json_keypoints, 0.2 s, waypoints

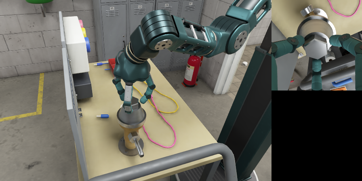R 609 39 207, 0 0 -100, -45 89 0, 51, tips 0 -33 152, 29 17 153, -29 17 153. Camera 782 454 583, -32 -73 -60, -92 39 3
{"arm": {"points": [609.7, 38.6, 326.7, 625.3, 7.1, 206.7, 593.3, 69.9, 206.7], "thumb": [0.0, -33.4, 152.5], "index": [29.3, 16.9, 152.5], "middle": [-28.9, 16.7, 152.6]}}

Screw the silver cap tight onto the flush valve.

{"arm": {"points": [609.9, 37.8, 326.6, 636.7, 17.8, 206.6, 582.4, 57.3, 206.7], "thumb": [0.0, -30.4, 152.5], "index": [27.3, 15.9, 152.5], "middle": [-25.9, 14.7, 152.6]}}
